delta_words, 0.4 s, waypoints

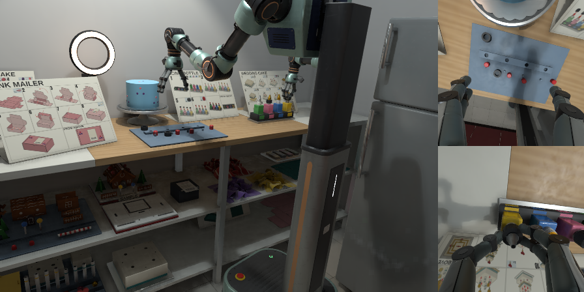R 446 332 1986, -7 100 2, -73 -4 -68, 22, tips 0 -20 145, 12 20 145, -12 20 146. L -198 245 1525, 0 100 0, 73 0 69, 126, tips 0 75 145, 12 -74 147, -12 -74 147. Base. Camera 466, 2 32 95, 100 -6 0

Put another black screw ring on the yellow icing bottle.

R down 2 near 2 cw 50 close 15t500524489i500482493m500480492 L right 0 tipaway 0 B500499499
